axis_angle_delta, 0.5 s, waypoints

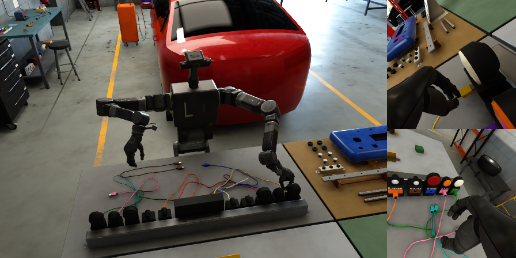R 442 -367 219, 10 9 -99, 76 -65 1, 44, tips 15 17 124, 23 76 125, 7 76 126, -10 41 66, -21 39 60. L 608 388 50, 13 0 -99, -1 -100 0, 2, tips 14 -36 125, 24 -53 126, 7 -53 126, -10 -41 66, -22 -39 59. Base. Camera 1670 -239 1191, -83 11 -55, 16 99 -3

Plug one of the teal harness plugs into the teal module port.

right position: -0.2 0.0 0.1; gripper: 4.4; thumb: 0.0 0.0 0.0; index: 0.1 0.0 0.0; middle: 0.0 -0.1 -0.1; ring: 0.0 0.0 0.0; little: 0.0 0.1 0.0
left position: 1.7 -0.2 0.4; rotation: -0.13 -0.97 -0.19 0.2; gripper: 0.0; thumb: 0.2 -2.1 -0.6; index: -0.2 0.7 -0.4; middle: -0.2 1.2 -0.5; ring: 0.0 0.0 -0.1; little: 0.1 -0.1 -0.1
base: 0.0 0.0 0.1
